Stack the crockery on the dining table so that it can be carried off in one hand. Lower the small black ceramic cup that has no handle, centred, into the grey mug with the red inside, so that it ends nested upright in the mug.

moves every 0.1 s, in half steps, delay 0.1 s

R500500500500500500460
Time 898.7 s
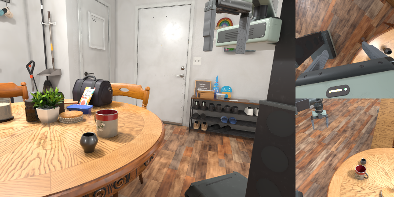C510 R552489377500600500408500460110e569422396

R483500502499500502460
R457500506498500503460
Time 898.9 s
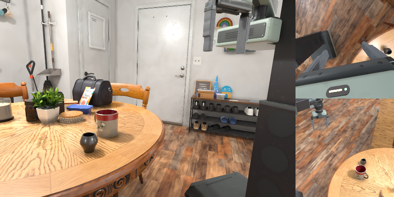C510 R550489377499600499409499460110e568422396

R427500511498498506500
R405498514495498509500
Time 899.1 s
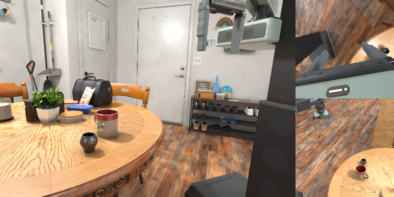C510 R544489378498600499409498459083e562422397

R394498515496498512460
R391498518496498512460
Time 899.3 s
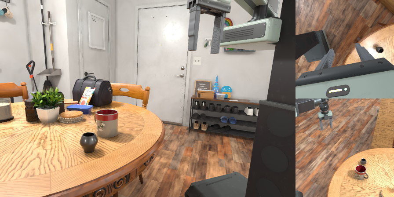C510 R533489379494600497409494459043e555422399

R390498517496500512486
R392496517496500512500
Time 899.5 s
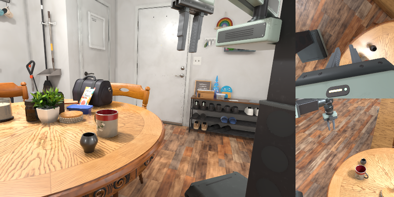C510 R521489381491599495410490458029e546422401

R391496516496498512500
R391494516494498511500
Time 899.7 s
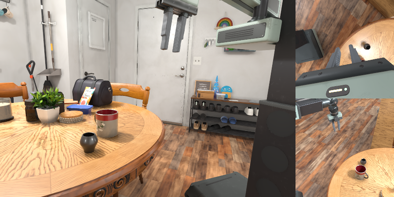C510 R510488383487599494410485458029e538422403

R391494516494498511500
R392494517496498512500
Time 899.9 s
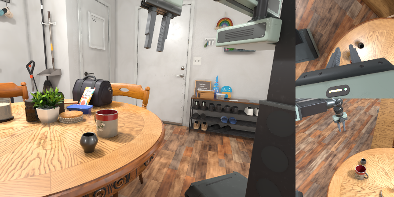C510 R495488385483598491411481458029e529422405

R392494517496498512500
R392494517496500512500
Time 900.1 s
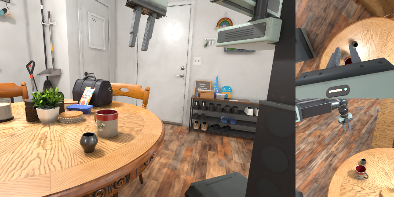C510 R486487386480598490412478457029e521422407

R394494515496500512500
R391492516496498512500
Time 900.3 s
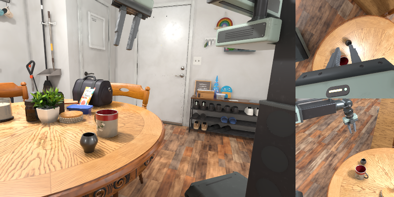C510 R475487388477597488413474458029e512422409

R394492515494498511500
R394490515494498511500
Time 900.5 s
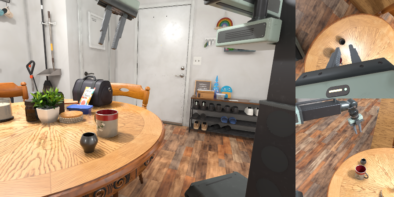C510 R463486390473595486415470458029e503422411

R408490514497498510500
R429492510497500508500
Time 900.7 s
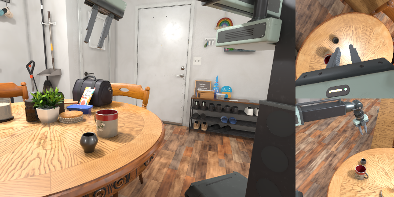C510 R453485391470594485416467457029e495422413

R457494506498500506500
R482496504
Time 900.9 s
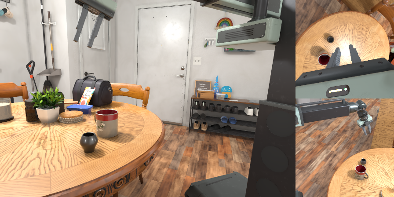C510 R448485392469594484417465458029e491422414

hold
hold
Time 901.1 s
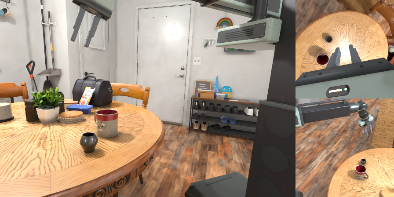C510 R447485392468593484417464458029e491422414

hold
hold
R501500498
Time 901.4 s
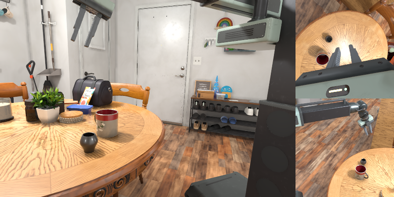C510 R447485392468593484417464458029e491422414

R500508500e500508500
R500518500e500518500
R500528500e500528500
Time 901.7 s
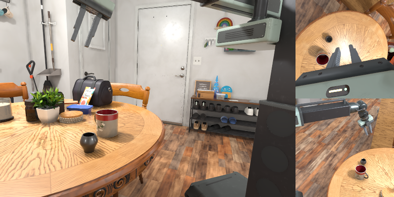C510 R447486392468593484417464458029e491424414

R500536500e500536500
R500544500e498542499
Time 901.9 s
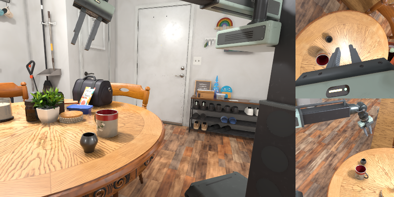C510 R447489392468593484417464458029e491427414

R500552500e496546499
R500558500e492546497
